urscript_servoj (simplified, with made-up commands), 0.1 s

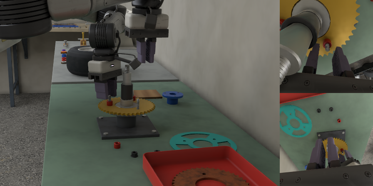R joints 89 60 -80 107 92 -98 -54, 495 -330 258, 0 0 -100, -98 -19 0, 9. L joints 80 -2 -96 97 76 -84 62, 397 -140 111, 6 -4 -100, -61 -79 0, 30. Torso joints 371. Base. Camera 419 -1238 418, 7 96 -27, 100 -6 3
right: servoj([1.5463, 1.0530, -1.3932, 1.8703, 1.6070, -1.7185, -0.9441])
right: rq_move(230)
left: servoj([1.3981, -0.0271, -1.6693, 1.6882, 1.3225, -1.4648, 1.0814])
left: rq_move(174)
set_torso([0.371])
set_base([0.000, 0.000, 0.0000])

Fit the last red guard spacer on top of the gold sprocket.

right: servoj([1.4624, 1.0969, -1.4063, 1.9728, 1.5742, -1.6281, -0.7698])
right: rq_move(174)
left: servoj([1.4522, -0.0089, -1.6109, 1.7139, 1.3885, -1.5168, 1.0348])
